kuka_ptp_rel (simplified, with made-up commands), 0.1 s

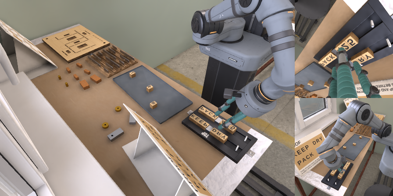R joints 5 -69 46 89 -35 81 -126, 402 240 866, 2 -43 -90, 10 90 -42, 46. Torso joints 720. Base. Camera 948 442 1474, -48 -55 -69, -74 68 -3

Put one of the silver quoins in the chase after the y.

PTP_REL {A1 3.52, A2 -0.57, A3 -1.39, A4 1.86, A5 0.64, A6 -2.91, A7 2.12}
GRIP(50.7)
